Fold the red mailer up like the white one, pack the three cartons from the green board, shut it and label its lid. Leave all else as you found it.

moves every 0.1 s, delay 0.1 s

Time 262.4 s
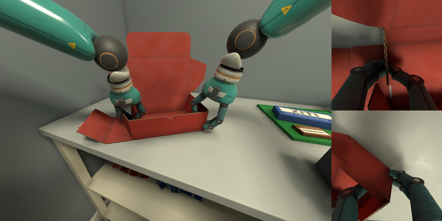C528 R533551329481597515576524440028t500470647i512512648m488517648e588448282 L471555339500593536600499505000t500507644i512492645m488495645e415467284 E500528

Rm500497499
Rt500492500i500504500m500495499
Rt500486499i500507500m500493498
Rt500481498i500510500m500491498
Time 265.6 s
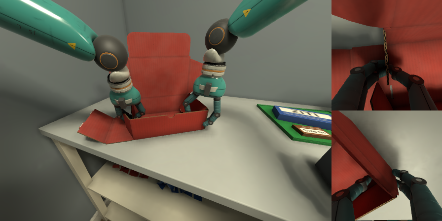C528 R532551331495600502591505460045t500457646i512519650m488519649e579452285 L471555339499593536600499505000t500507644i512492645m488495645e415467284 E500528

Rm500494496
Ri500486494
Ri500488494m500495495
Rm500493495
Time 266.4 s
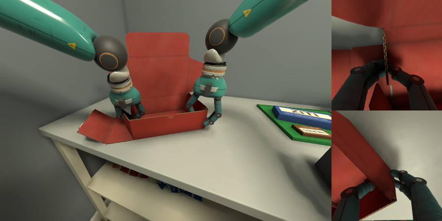C528 R532551331496600502591505460022t500476646i512516647m488515645e579452285 L471555339499593536600499505000t500507644i512492645m488495645e415467284 E500528

Ri500481492m500487500
Ri500480491m500488500
hold
hold
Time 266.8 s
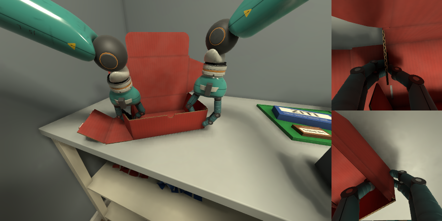C528 R532551331496600502591504460020t500476646i512513647m488512647e579452285 L471555339499593536600499505000t500507644i512492645m488495645e415467284 E500528

Rt500504499i499483492m501492498
Ri499484493m501493498
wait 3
R497502501
R498503500
R499503499
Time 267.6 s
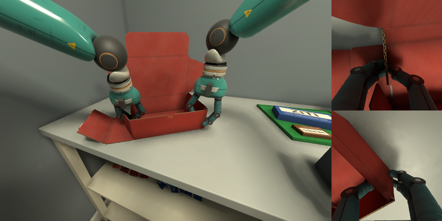C528 R533551331496600502591505460018t500476646i512512646m488511647e579452285 L471555339499593536600499505000t500507644i512492645m488495645e415467284 E500528

R500503498
hold
hold
hold
Rt500522496
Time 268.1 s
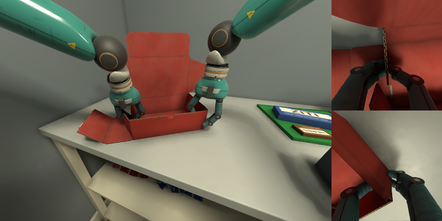C528 R533552330495600502592505460017t500475646i512510646m488508647e580452285 L471555339499593536600499505000t500507644i512492645m488495645e415466284 E500528

Rt500524495
hold
Rt500515495i499486493m501495498
Ri499484493m501494498
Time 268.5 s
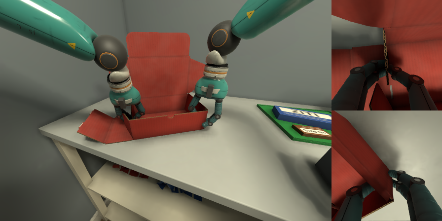C528 R533552330495600502592505460010t500484647i512511646m488510647e580452285 L471555339499593536600499505000t500507644i512492645m488495645e415466284 E500528

Rt500512496i498484493m502494498
Ri498485493m502495498
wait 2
R500502501
R500503501
R500503501
R500503501
hold
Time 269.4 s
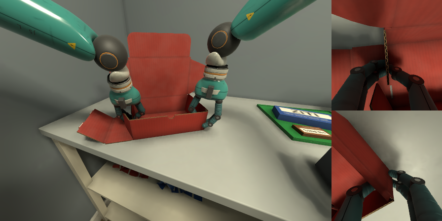C528 R533553330495600502592505460010t500484647i512511646m488510647e580453285 L471555339499593536600499505000t500507644i512492645m488495646e415466284 E500528

hold
Rt500509497i500493498
Rt500525487i500483491
hold
R500502501500500500500
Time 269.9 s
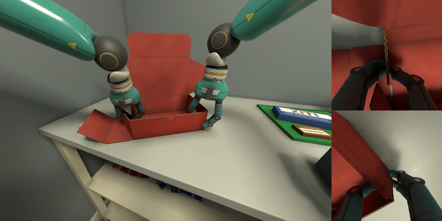C528 R533553330495600502592505460009t500485647i512511646m488510647e580453285 L471555339499593536600499505000t500507644i512492645m488495645e415467284 E500528

Rt500520489m501495498
Rt500519490i499482491m501495498
Ri499483491m501495498
hold
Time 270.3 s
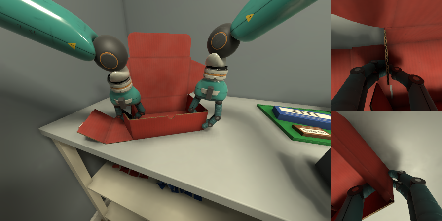C528 R533553330495600502592505460004t500489645i512511645m488509646e580453285 L471555339499593536600499505000t500507644i512492645m488495646e415466284 E500528

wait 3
R500500501
hold
R500500500
hold
hold
R500502501499500498500
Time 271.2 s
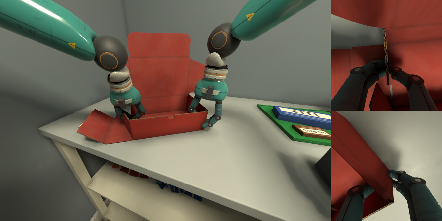C528 R533553330495600502592505460004t500489645i512511645m488509646e580453285 L471555339499593536600499505000t500507644i512492645m488495646e415466284 E500528

R499504501498500496500
R499505501498500495500
R499505501498500495500
R499507501497500494500
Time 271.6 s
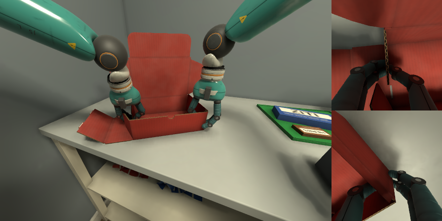C528 R533553330501600500592499460003t500490644i512511644m488509646e576454286 L471555339499593536600499505000t500507644i512492645m488495646e415467284 E500528

R499508501497500494500
R499509501497500495500
R499510501497500495500
hold
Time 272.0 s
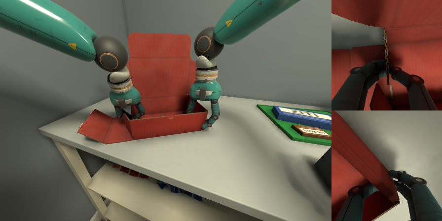C528 R532554330509600496591490460001t500492643i512511644m488509646e570456288 L471555339499593536600499505000t500507644i512492645m488495646e415467284 E500528

hold
hold
Rt500492500i500499500m500499500
Rt500487500m500499500
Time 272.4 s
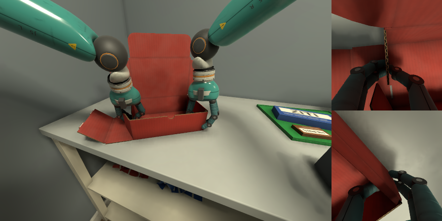C528 R532554330511599495591488460001t500492642i512512644m488509646e570456288 L471555339499593536600499505000t500507644i512492645m488495645e415467284 E500528

Rt500484499i500499500m500500501
Rt500487500i500499500m500501500
Rt500496500m500501500
Rt500507500m500500499
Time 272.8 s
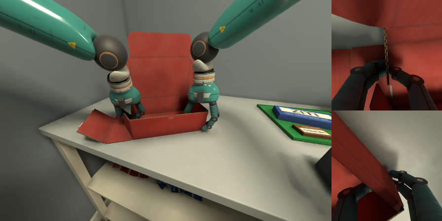C528 R533556330511599495591488460018t500476642i512513644m488510647e570457288 L471555339499593536600499505000t500507644i512492645m488495646e415466284 E500528

hold
hold
hold
hold
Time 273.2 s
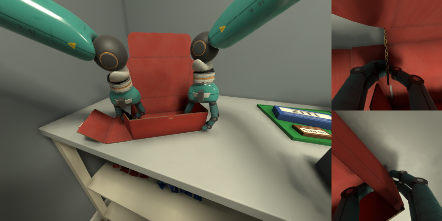C528 R532556330511599495591488460013t500482643i512514645m488511646e569457288 L471555339499593536600499505000t500507644i512492645m488495646e415466284 E500528

hold
hold
R500503501
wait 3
R501502500504500505500
